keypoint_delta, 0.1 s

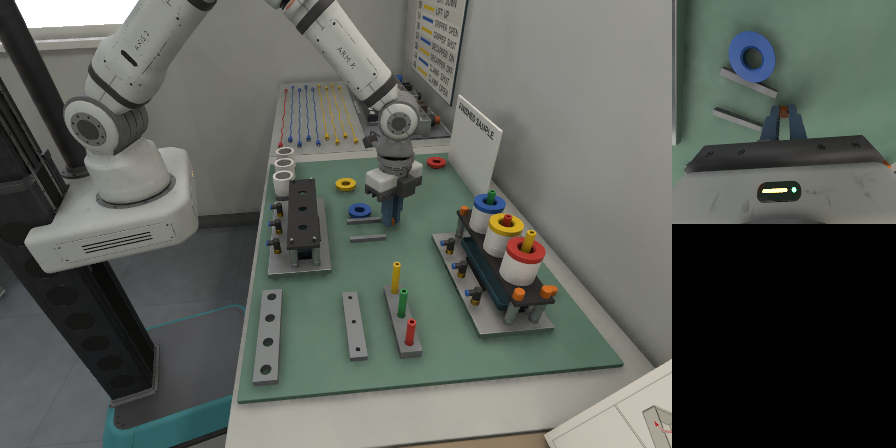R 103 452 627, 0 100 0, 82 0 57, 12. Base. Camera 1302, -2 59 80, 100 3 0

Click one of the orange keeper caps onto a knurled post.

R479472482511501506491500493
